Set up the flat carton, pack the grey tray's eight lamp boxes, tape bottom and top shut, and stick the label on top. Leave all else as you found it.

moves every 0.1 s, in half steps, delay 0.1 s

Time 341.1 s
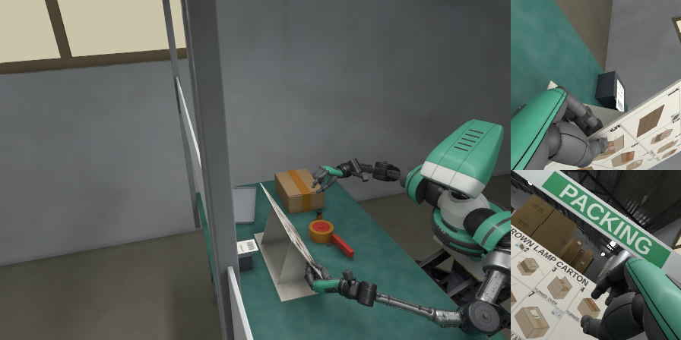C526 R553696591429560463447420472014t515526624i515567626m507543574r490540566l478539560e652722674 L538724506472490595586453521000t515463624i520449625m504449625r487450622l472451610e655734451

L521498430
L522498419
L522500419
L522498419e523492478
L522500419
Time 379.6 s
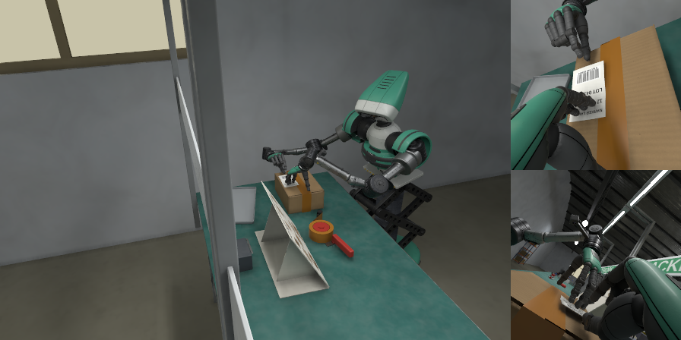C526 R526723693529551419518414452008t515530624i515562625m506544574r490541564l479539558e578729776 L544725655509600498559493420096t515512623i521394624m504390625r487393621l472397603e625713620

R493494525r500499501
Lm500511503
Lm500511503
Lm500512503
hold
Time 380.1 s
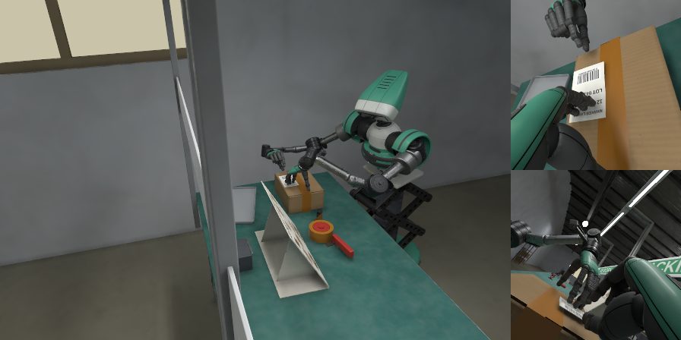C526 R525722698529551419518414452007t515531624i515562625m506543574r490540566l478539559e578728779 L544725655509600498559493420096t515512623i521394624m504390625r487393621l472397603e625712620

Lm500513503
R496502498 Lm500514503
R495502496
Lm500515503
hold
Lm500515503
Lm500516502
hold
Lm500517502
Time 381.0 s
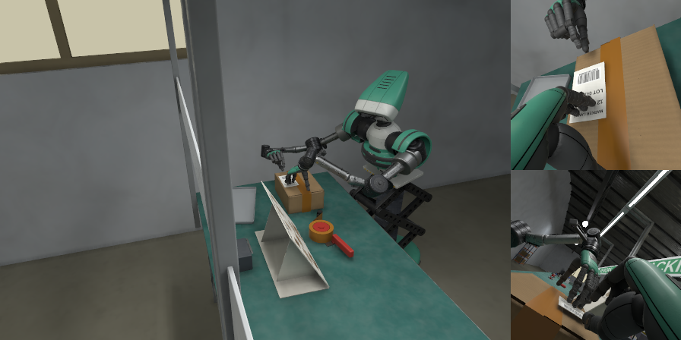C526 R524722698529551419518414452007t515531624i515562625m506543574r490540566l478539559e578728778 L544725656509600498559493420096t515512623i521394624m504393625r487393621l472397603e625712620

hold
Lm500516503
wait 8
Lm500513502
hold
Lm500512502
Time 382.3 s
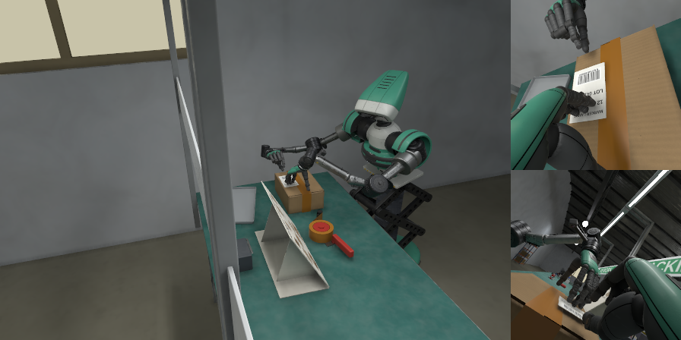C526 R525722698529551419518414452007t515531624i515562625m506543574r490540566l478539559e578728778 L544725655509600498559493420096t515512623i521394624m504395625r487393621l472397603e625712620

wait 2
Lm500511502
hold
Lm500510503
hold
R499502498
Lm500510502
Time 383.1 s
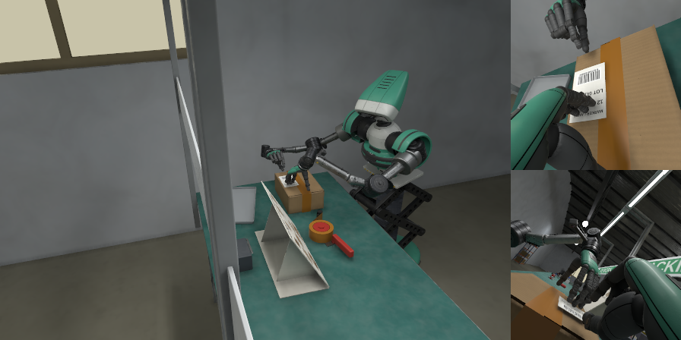C526 R525722698529551419518414452007t515531624i515562625m506543574r490540566l478539559e578728778 L544725655509600498559493420096t515512623i521394624m504395626r487393621l472397603e625712620

Lm500510502
Lm500509502
hold
hold
hold
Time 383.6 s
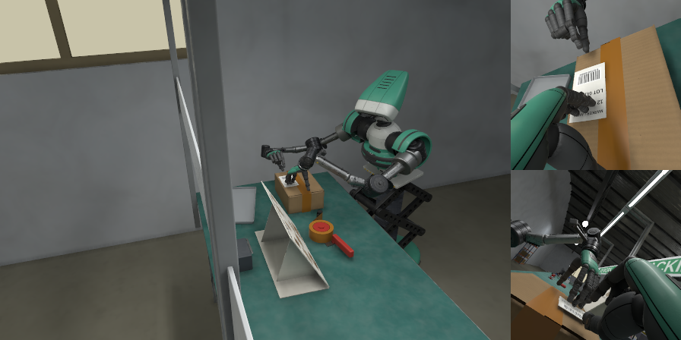C526 R525722698529551419518414452007t515531624i515562625m506543574r490540566l478539559e578728778 L544725655509600498559493420096t515512623i521394624m504395626r487393621l472397603e625712620

Lm500508501
hold
hold
Lm500508502
hold
Lm499507502
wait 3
Lm500507503
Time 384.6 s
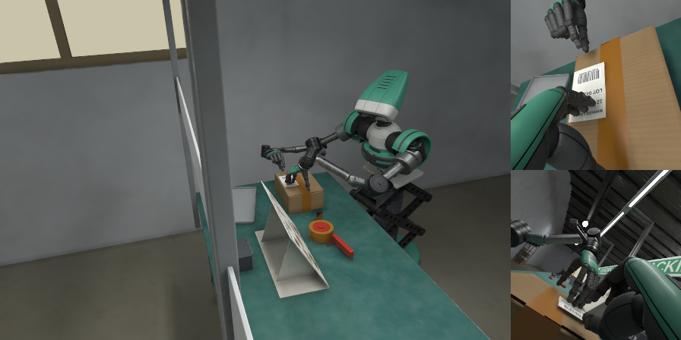C526 R525722698529551419518414452007t515531624i515562625m506543574r490540566l478539559e578728778 L544725655509600498559493420096t515512623i521394624m504394625r487393621l472397603e625712620

hold
hold
hold
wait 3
Lm499506502
hold
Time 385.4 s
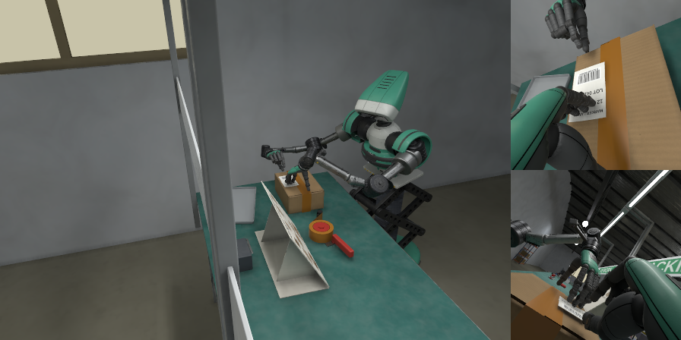C526 R525722698529551419518414452007t515531624i515562625m506543574r490540566l478539559e578728778 L544725655509600498559493420096t515512623i521394624m504394626r487393621l472397603e625712620

hold
Lm500506501
hold
hold
hold
Lm499506502
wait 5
Lm499506503
hold
hold
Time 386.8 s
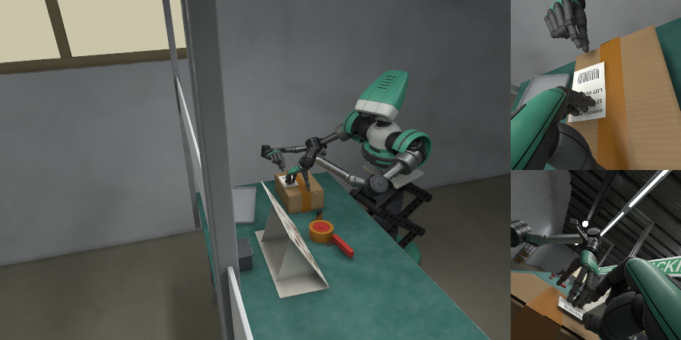C526 R525722698529551419518414452007t515531624i515562625m506543574r490540566l478539559e578728778 L544725655509600498559493420096t515512623i521394624m504394625r487393621l472397603e625712620

hold
hold
hold
Lm500505502
hold
hold
hold
Lm500505501
hold
hold
hold
Lm499505502
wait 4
R532500506
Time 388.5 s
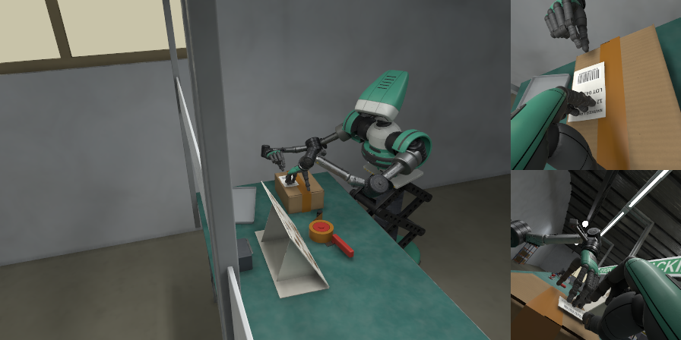C526 R525722698529551419518414452007t515531624i515562625m506543574r490540566l478539559e578728778 L544725655509600498559493420096t515512623i521394624m504394625r487393621l472397603e625712620

R565500514
R584502520
R584500520e555522571
R577506517e553514565
R568512514 Lm499505503
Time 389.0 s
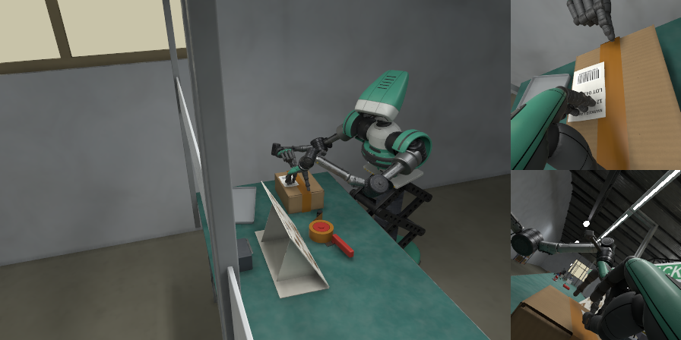C526 R544722702529552419518414451007t515531624i515562625m506543574r490540566l478539559e591734795 L544725655509600498559493420096t515512623i521394624m504394625r487393621l472397603e625712620

R542524509
R517532503 L500518500
R500526500 L497512517m500505502
L496506538e486488515
Rt500494502 L495504554e483482515
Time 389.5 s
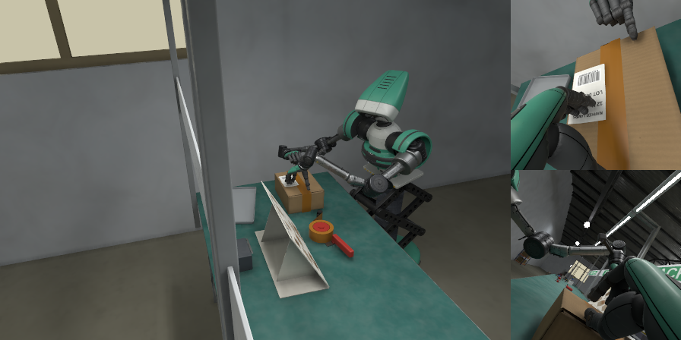C526 R550727704529551419518414452000t515537623i515562625m506543574r490540566l478539559e596736798 L544725658510600497560492420096t515512623i521394624m502401627r487393621l472397603e624712621

Rt500492502 L496506558m502497500e485480513
Rt500490502 L494506556m502494499e484486519
Rt500489503 L493508558m502492499
Rt500488503 L493508558m502491499
Rt499487503 L489506556m502491499
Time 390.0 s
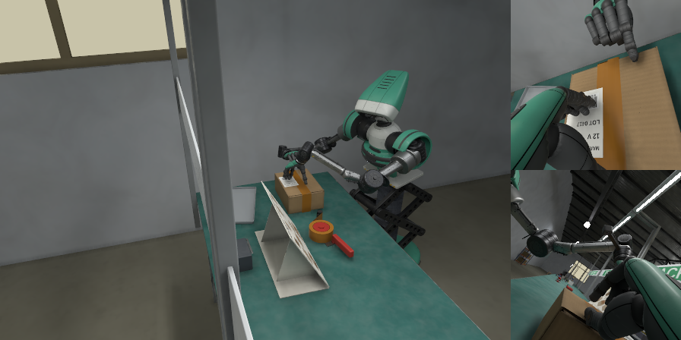C526 R550727704529551419518414452001t515537623i515562625m506543574r490540566l478539559e596736798 L542725672511599496559490420096t515512623i521394624m504398626r487393621l472397603e620709626

Rt499486503 L473506535m502492499
Rt499485503 L462506509m501493499
Rt500484503 L467506479m500495499
Rt500483503 L485506459
Rt500482503 L498504447m498500500
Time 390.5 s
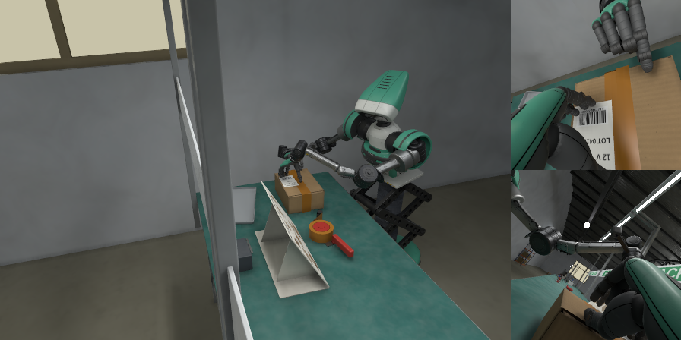C526 R550726704529551419518414452002t515536623i515562625m506543574r490540566l478539559e596736798 L536725673512599496559490420096t515512623i521394624m506388624r487393621l472397603e617705631

Rt499481503 L506504441m498503500
L509504441m498505501
Rt499480502 L510504443m498506501
Rt499479502 L511504444m498506502
L514504445m499507502
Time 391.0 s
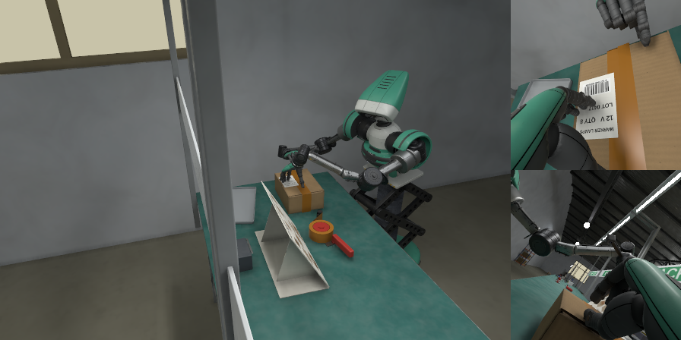C526 R550726703529551419518414452003t515535623i515562625m506543574r490540566l478539559e596736798 L539725659511599496559490420096t515512623i521394624m504390624r487393621l472397603e620706624

Rt499478503 L525504459m499507502
Rt499478503 L536504481m500507501
Rt499477503 L533504508
Rt499477503 L521504529m501505501
Rt499476503 L506504545m501503501e495500506
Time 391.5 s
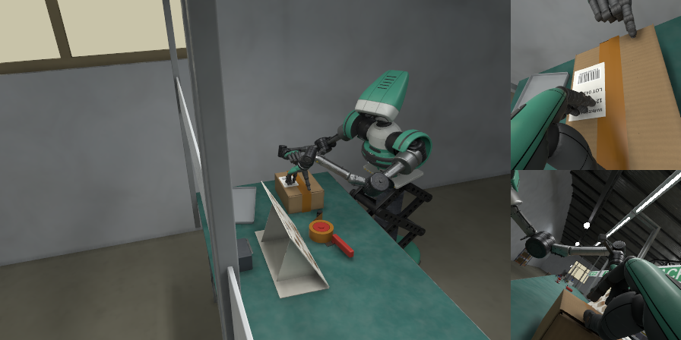C526 R550726703529551419518414452004t515534624i515562625m506543574r490540566l478539559e596736798 L546725657511599496559490420096t515512623i521394624m503397625r487393621l472397603e625710619

L495504551
L493504535m501498500
Rt500475502 L495506516m501496500
Lm501494500
Lm501493500
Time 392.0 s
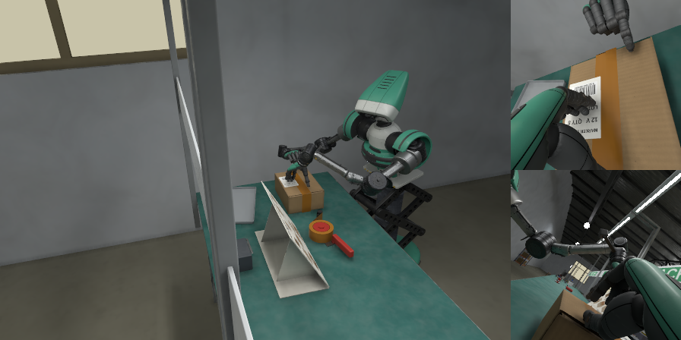C526 R550726703529551419518414452005t515533624i515562625m506543574r490540566l478539559e596736798 L545725663511599496559490420096t515512623i521394624m504399626r487393621l472397603e623709621

Rt500475502 Lm501492500
Rt500474502 Lm501492499
Lm501493499
Lm501494499
Rt500473502 Lm501495499
L498504501m500496500
hold
